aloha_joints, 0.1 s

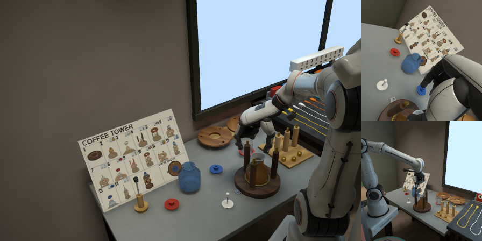R joints 53 -14 129 21 73 -115, 380 -200 221, 0 1 -100, 92 39 0, 47, tips 22 19 177, 21 113 178, 9 62 106, -14 57 94, -30 55 85. Torso joints 396. Base. Camera -84 663 935, 59 -62 -52, -75 -66 -7
[0.926, -0.240, 2.249, 0.373, 1.275, -2.011, 0.35, 0.022, 0.019, 0.177, 0.021, 0.113, 0.178, 0.009, 0.062, 0.106, -0.014, 0.057, 0.094, -0.030, 0.055, 0.085, 0.396, 0.000, 0.000, 0.000]

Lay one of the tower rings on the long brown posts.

[0.894, -0.161, 2.132, 0.387, 1.238, -1.895, 0.35, 0.022, 0.018, 0.177, 0.021, 0.114, 0.178, 0.009, 0.062, 0.106, -0.014, 0.058, 0.093, -0.030, 0.055, 0.085, 0.396, 0.000, 0.000, 0.000]
